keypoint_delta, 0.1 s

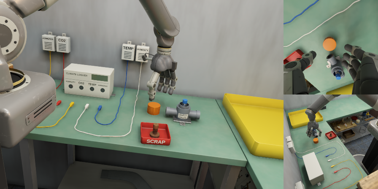R 120 398 965, 3 100 2, 58 -3 81, 87, tips 0 -59 176, 30 51 178, 0 51 178, -30 51 178. Base. Camera 507, 4 40 92, 99 -10 0

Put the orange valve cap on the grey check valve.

R491520506519497488466504502t500506500i500495500m500495500r500495500 B500500500
